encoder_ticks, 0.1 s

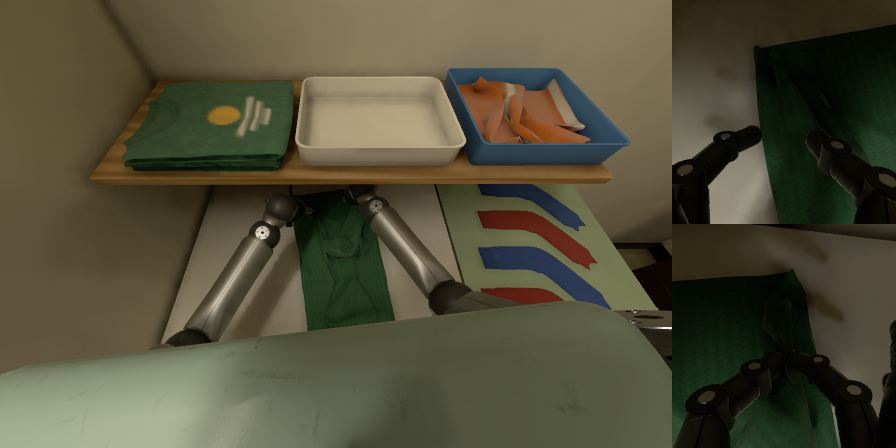R joints 17 8 -27 85 6 -73 108, 646 -139 808, 49 -6 -87, 4 -99 10, 0, tips 0 -9 146, 23 85 142, 0 8 148, -23 87 141. L joints 12 10 -32 98 0 -72 113, 600 78 834, 55 -7 -83, -18 -98 -4, 34, tips 0 27 145, 23 -102 129, 0 -25 146, -23 -102 129. Torso joints 800. Base. Head -6 59. Camera 122 -8 1511, 51 -6 -86, -11 -99 0
2247,2140,1737,3019,2113,1222,3279,0,0,-9,146,23,85,142,0,8,148,-23,87,141,2180,2165,1689,3162,2048,1230,3335,34,0,27,145,23,-102,129,0,-25,146,-23,-102,129,800,0,0,2048,1976,2717

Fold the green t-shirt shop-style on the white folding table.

2245,2140,1761,3042,2103,1215,3268,0,0,25,122,23,85,143,0,-40,107,-23,82,143,2180,2165,1689,3161,2048,1230,3335,34,0,26,145,23,-102,129,0,-25,146,-23,-102,129,800,0,0,2048,1976,2717
